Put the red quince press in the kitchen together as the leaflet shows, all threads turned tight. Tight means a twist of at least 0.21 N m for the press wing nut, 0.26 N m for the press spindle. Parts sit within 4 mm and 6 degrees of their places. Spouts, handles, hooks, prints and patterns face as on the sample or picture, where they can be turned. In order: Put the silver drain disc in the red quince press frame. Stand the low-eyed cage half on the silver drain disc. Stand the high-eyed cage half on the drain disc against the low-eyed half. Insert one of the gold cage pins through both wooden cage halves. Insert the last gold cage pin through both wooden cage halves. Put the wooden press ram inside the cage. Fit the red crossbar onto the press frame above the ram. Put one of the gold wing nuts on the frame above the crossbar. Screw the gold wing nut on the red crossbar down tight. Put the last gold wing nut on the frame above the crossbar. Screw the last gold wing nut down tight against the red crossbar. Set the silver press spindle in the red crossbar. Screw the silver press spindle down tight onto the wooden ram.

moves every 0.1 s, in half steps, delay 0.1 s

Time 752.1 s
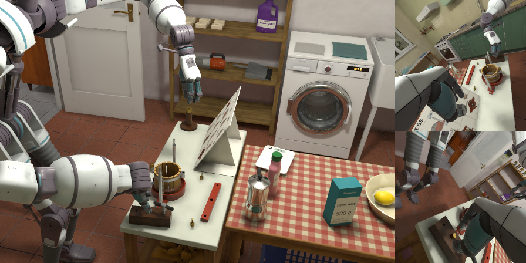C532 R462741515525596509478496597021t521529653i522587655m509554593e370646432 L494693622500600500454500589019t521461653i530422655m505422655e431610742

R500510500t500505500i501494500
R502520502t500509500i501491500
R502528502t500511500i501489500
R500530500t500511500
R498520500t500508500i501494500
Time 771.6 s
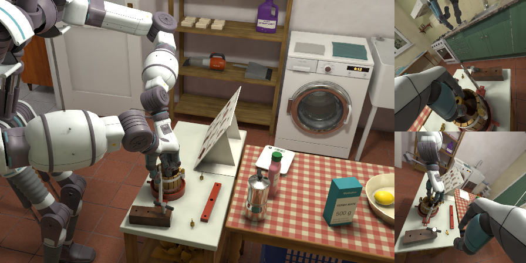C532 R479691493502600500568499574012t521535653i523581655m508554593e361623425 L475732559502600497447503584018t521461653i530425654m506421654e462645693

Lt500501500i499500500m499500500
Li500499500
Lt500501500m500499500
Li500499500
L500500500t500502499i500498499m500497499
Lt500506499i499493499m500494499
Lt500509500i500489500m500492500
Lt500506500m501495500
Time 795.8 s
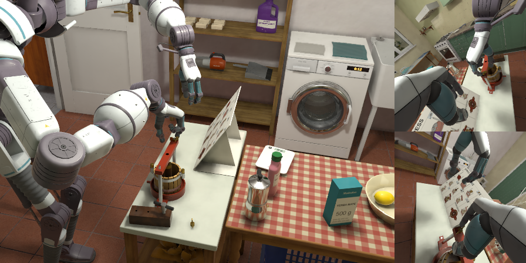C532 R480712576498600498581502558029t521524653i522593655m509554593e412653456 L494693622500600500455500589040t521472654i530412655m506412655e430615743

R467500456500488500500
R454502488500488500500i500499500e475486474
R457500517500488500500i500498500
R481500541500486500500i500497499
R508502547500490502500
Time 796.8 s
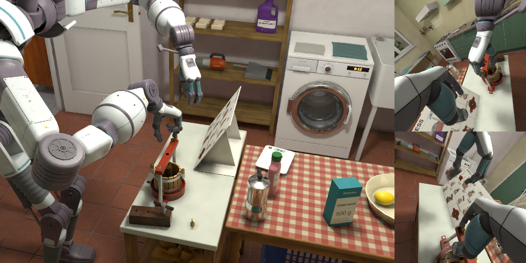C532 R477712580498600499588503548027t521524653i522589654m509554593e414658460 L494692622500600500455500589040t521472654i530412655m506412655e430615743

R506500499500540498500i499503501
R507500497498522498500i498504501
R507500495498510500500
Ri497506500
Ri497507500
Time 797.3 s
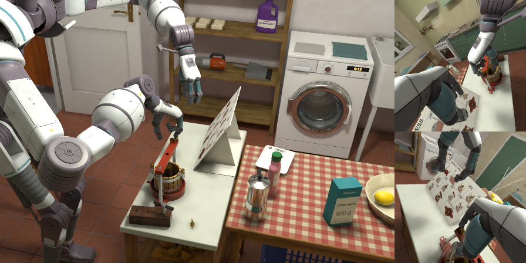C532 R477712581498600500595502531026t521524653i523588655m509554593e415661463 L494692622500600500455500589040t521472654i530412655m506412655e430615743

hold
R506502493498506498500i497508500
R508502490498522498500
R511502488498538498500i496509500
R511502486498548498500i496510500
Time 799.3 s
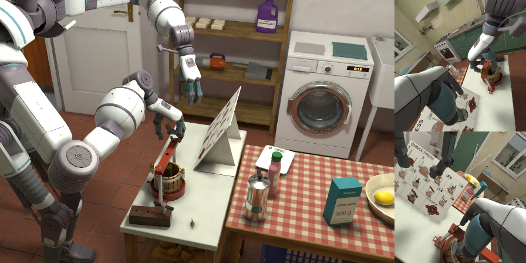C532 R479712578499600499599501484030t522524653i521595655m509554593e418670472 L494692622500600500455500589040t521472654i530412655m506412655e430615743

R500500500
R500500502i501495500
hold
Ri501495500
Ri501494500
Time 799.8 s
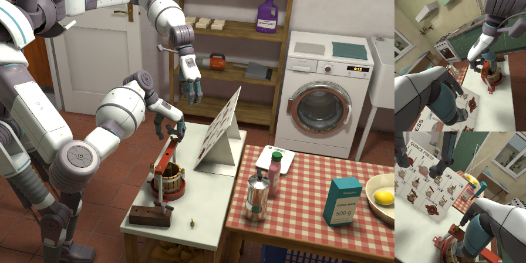C532 R479712578499600499599501484029t521524653i521594655m509554593e418670473 L494692622500600500455500589040t521472654i530412655m506412655e430615743

R498500502500500500500
R494498507502516500500i501494499
R486498515504538501500i501494499e513530544
R484498519502554500500i501493499e519542564
R484498519500560500500e518546576
R482500515500544500500i501492499e516528555
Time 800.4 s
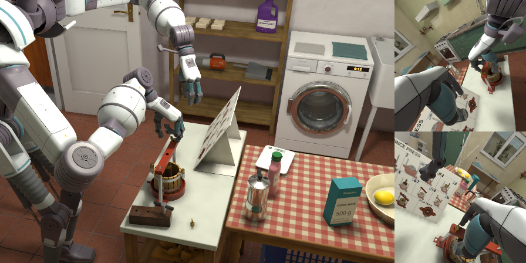C532 R477712580498600502590503456028t521525653i522591655m509554593e421678484 L494692622500600500455500589040t521472654i530412655m506412655e430615743

R484500507498520500500i500498500e516500520
R488502499i499500500e512490503
R494500499i500502500e504492499
Ri500503500
Ri500503500
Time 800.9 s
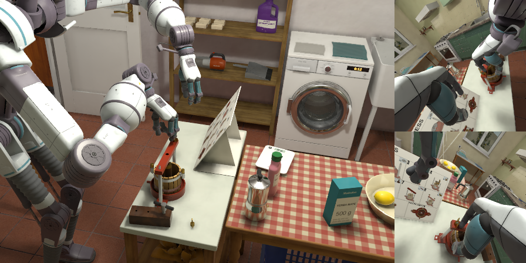C532 R474712582499600502583502444026t521524653i522588654m509554593e423677486 L494692622500600500455500589040t521472654i530412655m506412655e430615743

R500502500i499503500
R498500500
R494500499e507490497
R491502502500502500500e511486496
R493500505e513486499
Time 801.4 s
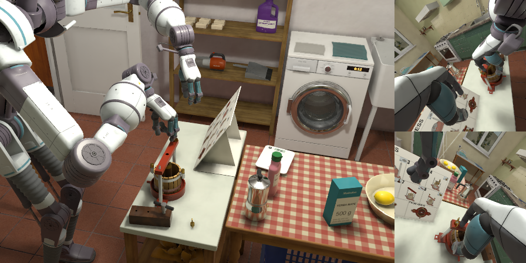C532 R473712582499600502583502444028t521525653i522592654m509554593e424676486 L494692622500600500455500589040t521472654i530412655m506412655e430615743

R492500507e510488500
R494500507e510488500
R494500507e510490502
R496500507e509492504
R496500507e511490505
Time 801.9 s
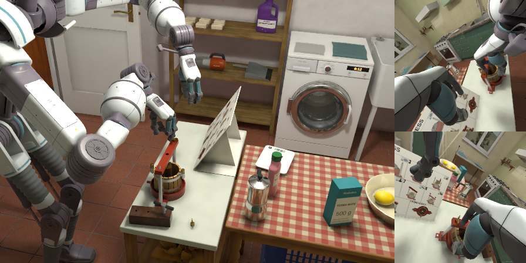C532 R471712584499600502582502443028t521525653i522592654m509554593e427673486 L494692622500600500455500589040t521472654i530412655m506412655e430615743

R498500508e511490505
R498500508e509492506
R500498508e509494506
R500500510e509494506
R500502510
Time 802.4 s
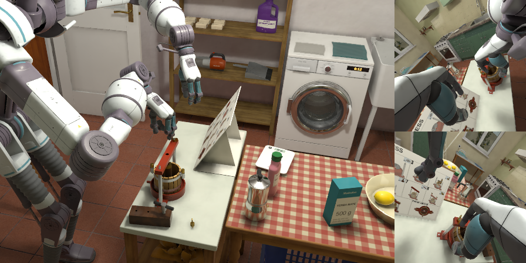C532 R471712585499600502582502443029t521525653i522593654m509554593e429671488 L494692622500600500455500589040t521472654i530412655m506412655e430615743

R502500511
R503500513i500497500
R500500500500500500500
R500500500500498500500
Ri501495500
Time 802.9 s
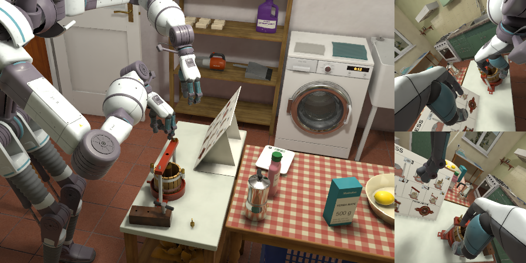C532 R471712586499600502581502442029t521524653i521593655m509554593e429671488 L494692622500600500455500589040t521472654i530412655m506412655e430615743

hold
hold
Ri501496500
R499500504i501496500
R498500508502496500500
R500500510i501495500e506492499
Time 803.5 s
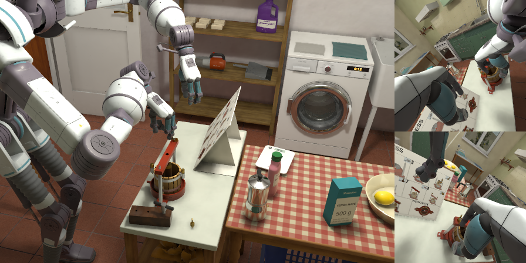C532 R471712586499600502582502443029t521524653i521593655m509554593e429671488 L494692622500600500455500589040t521472654i530412655m506412655e430615743

R502498511502496500500e506492501
hold
R502500509i501493499
Ri501492499
hold
R509500516i501492499
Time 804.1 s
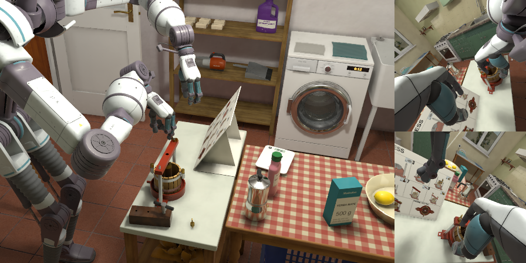C532 R471712586499600502582502443029t521524653i521594655m509554593e430671488 L494692622500600500455500589040t521472654i530412655m506412655e430615742

R513500525
R513500525i502492499
hold
Ri502492498
hold
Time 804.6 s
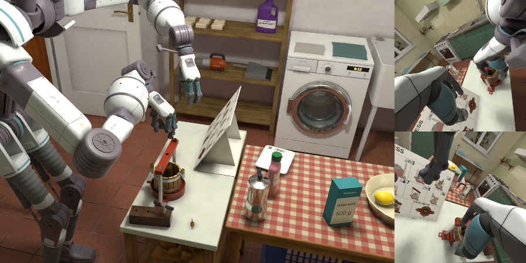C532 R472712587499600502581502442028t521524653i522592655m509554593e431671491 L494692621500600501455500589040t521472654i530412655m506412655e430615742

R507498516
R503496507502490498500
R497492497502488498500
R497476497i501494500e510466475
R499466496i500500501e526448483
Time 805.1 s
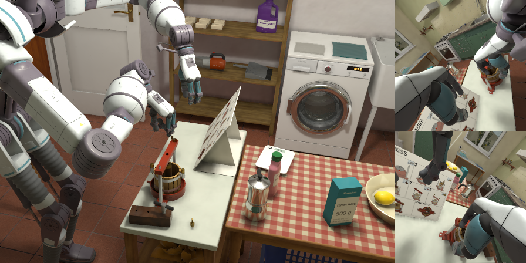C532 R471710588499600503584502445025t521524653i523585653m509554593e431669488 L494692622500600500454500589040t521472654i530412655m506412655e430615743

R500470498i499505501e523458491
R498490498i499506501
hold
hold
hold
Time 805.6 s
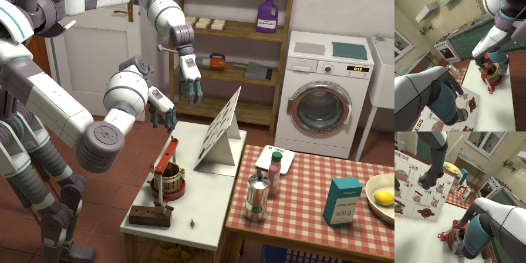C532 R471706587499600503584502446028t521525653i522591655m509554593e434663487 L494692622500600500455500589040t521472654i530412655m506412655e430615743

hold
hold
R498500498
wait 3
R502476498500496500500t500497501i499504500e513472495
R503454495500490500500t500494501i499506500e518454485
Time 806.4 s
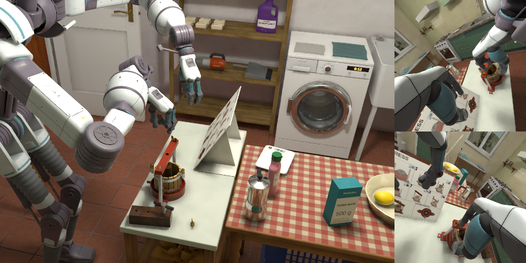C532 R471705587499600503585502447029t521524653i522592655m509554593e434662486 L494693622500600500455500589040t521472654i530412655m506412655e430615743

R509446479500480500500i499506500e506446462
R515460460500468500500e482446433
R528480428500452500500e449438390
R540498402500440500500e414434362
R544520387500434498500e387438356
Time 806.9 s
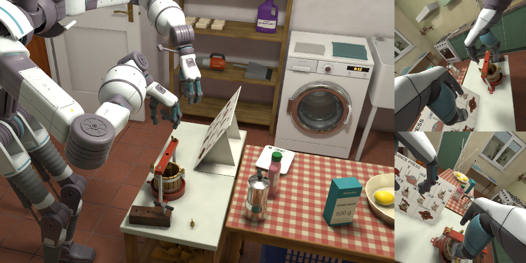C532 R477697573499600500598502479037t521519654i521597655m509554593e426646465 L494692622500600500455500589040t521472654i530412655m506412655e430615743

R547530383502430498500e376442368
R547536383502430498500e379446389
R546538387504430499500e394450413
R543536399505438497500e417454439
R539532408505446497500
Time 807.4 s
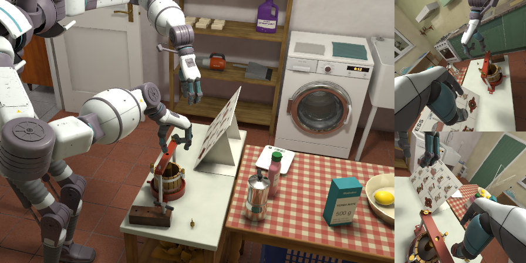C532 R488706544500600499592501539037t521519654i521597655m509554593e400632440 L494692622500600500455500589040t521472654i530412655m506412655e430615743

R535530418504450499500
R531536427502454498500
R527538434502458498500
R526538440502460498500
R525542444502460498500
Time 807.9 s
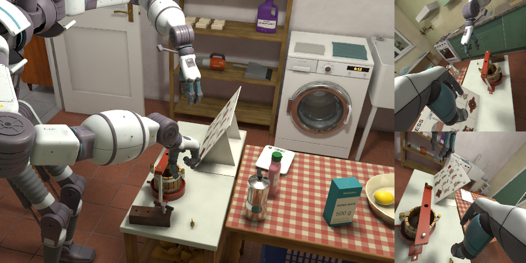C532 R496714525501600501569499573037t521519654i521597655m509554593e395627436 L494692622500600500455500589040t521472654i530412655m506412655e430615743

R522552449502460498500
R520558455502458498500e511554517
R517568459500454500500e515574526
R513588462500446500500e530578540
R513598470502442498500e544568549
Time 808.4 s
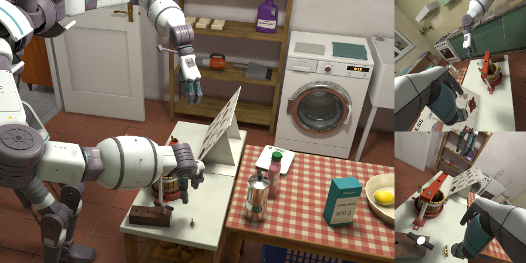C532 R501732513501600502534498594037t521519654i521597655m509554593e399642442 L494692622500600500455500589040t521472654i530412655m506412655e430615743

R508594481502446498500
R504582491500454500500
R503556497498468500500
R500536500498480500500
R498516500498490500500
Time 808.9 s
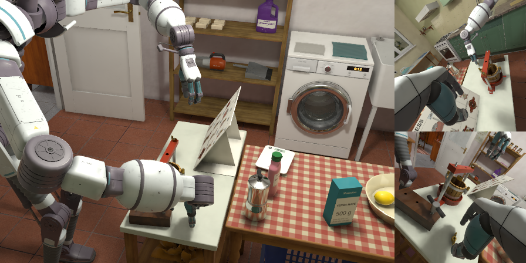C532 R502750511500600504498496600037t521519654i521597655m509554593e409654453 L494692622500600500455500589040t521472654i530412655m506412655e430615743

R500504500
hold
hold
R502510500500494500500t500505500i500497500
R504520501500490498500t500508500i501494500
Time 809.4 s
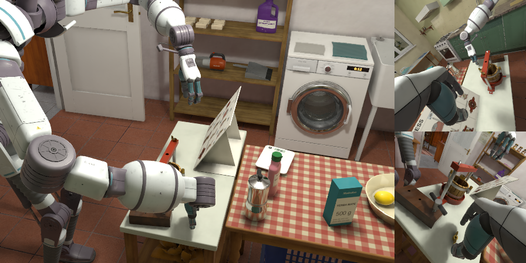C532 R502751511500600504495496600036t521519654i521597655m509554593e410654454 L494692622500600500455500589040t521472654i530412655m506412655e430615743

R503530503500492500500t500511500i501491500
R502528500t500512500i501489500e511508515
R500518500t500504499i501489500
Rt500504499i500495500
Rt500500499i500499500
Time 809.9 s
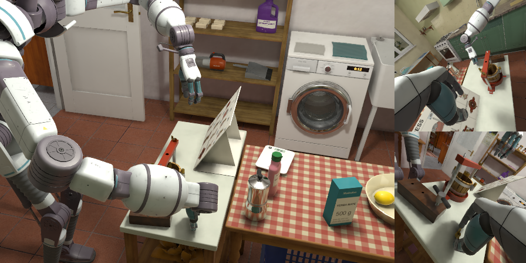C532 R503757511500600504492496600018t521531653i523584655m509554593e412656457 L494692622500600500455500589040t521472654i530412655m506412655e430615743

Rt500505499i500497499m500500499
Rt501509498i501493498m500499496
Rt501511498i502490498
Ri501491498m500500496
Rm500500496
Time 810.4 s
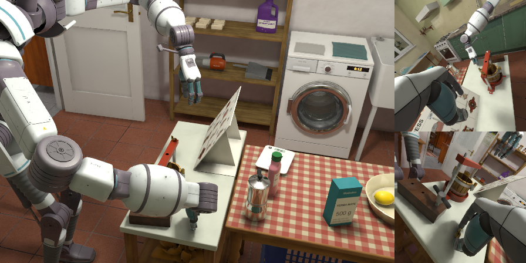C532 R503757511500600504492496600015t522533653i523584655m509554589e412656457 L494692622500600500455500589040t521472654i530412655m506412655e430615743

Rm500500496
Rm500500496
Rm500500496
hold
R500496500m500500496
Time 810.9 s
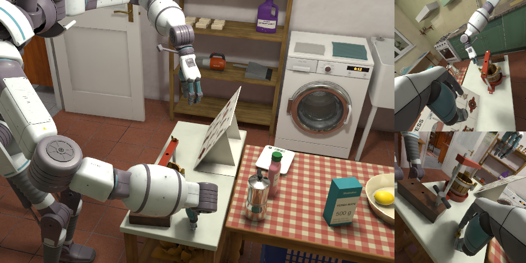C532 R503757511500600504492496600015t522533653i523584655m509554583e412656457 L494692622500600500455500589040t521472654i530412655m506412655e430615743

R498472502500504500500
R492444507500512500500
R480414516500522500500m500501498e459452446
R463396529500528500500e447440435
R450386540500532500500e437434433
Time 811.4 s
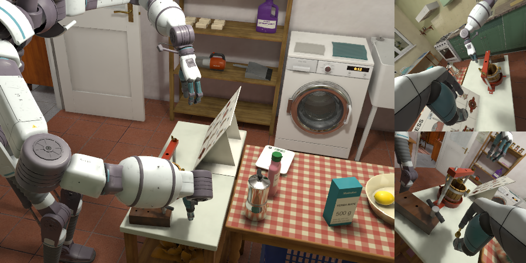C532 R499740514501600503506497600015t522533653i523584655m509555579e404647447 L494692622500600500455500589040t521472654i530412655m506412655e430615743

R442388549502534500500e435436441
R437392552502534500500e436440449
R437396554502534500500e440442456
R437406554502532500500e449450464
R437420552502526500500e457460472
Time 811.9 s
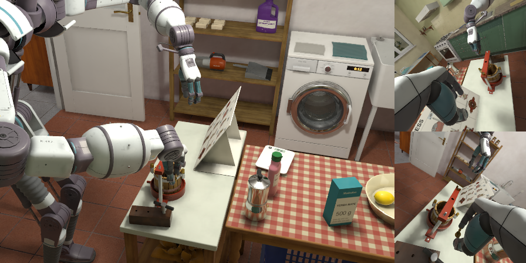C532 R483713528503600502536497593016t522533653i523584655m509555579e389631434 L494692622500600500455500589040t521472654i530412655m506412655e430615742

R445442545502516500500e469472481
R457466537
R472500524
R485520513
R495520505
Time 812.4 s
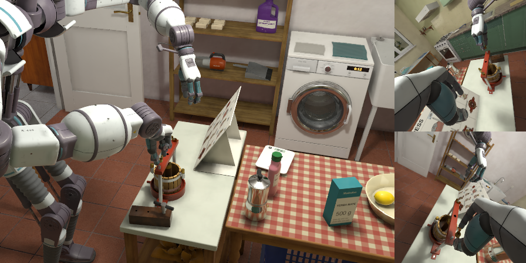C532 R473706536503600503542496591016t522533653i523584655m509555579e384629432 L494692622500600500455500589040t521472654i530412655m506412655e430615743

hold
R500500500
hold
R500502500
R500506498
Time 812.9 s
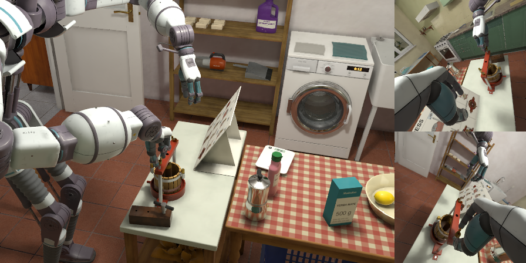C532 R472708536503600503542496591016t522533653i523584655m509555579e384629432 L494692622500600500455500589040t521472654i530412655m506412655e430615743

R500510498
R498510498502500500500
R500510498
R500512498
R500512500
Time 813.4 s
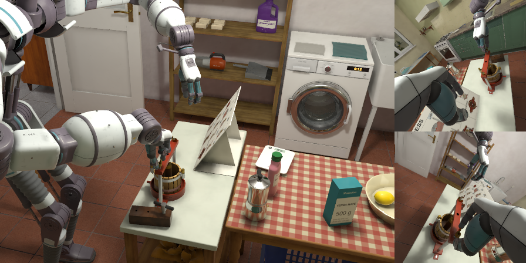C532 R472710536503600504542495591016t522533653i523584655m509555579e384630432 L494692622500600500455500589040t521472654i530412655m506412655e430615743

R500512500
R500512500
R500510500
R500506500
R500500500
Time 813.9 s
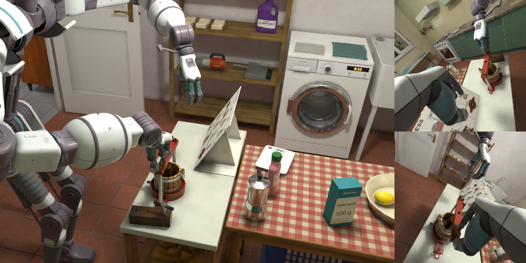C532 R472712536503600504542495591015t522533653i523583654m509555579e384631432 L494692622500600500455500589040t521472654i530412655m506412655e430615743

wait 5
Rt501505499i501495499
Rt500501500i500499500
Rt500499500i500501500
hold
Rt500499500i500501500
Rt500499500i500501500
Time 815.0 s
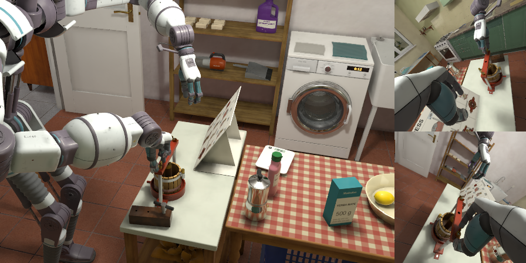C532 R472712536503600504542495591019t522531653i523586655m509555579e384631432 L494692622500600500455500589040t521472654i530412655m506412655e430615743

Rt500495500i499505500
Rt500493500i499507500m500499506
Ri499505500m500500507
Rm500500507
Rm500500508
Rm500500507
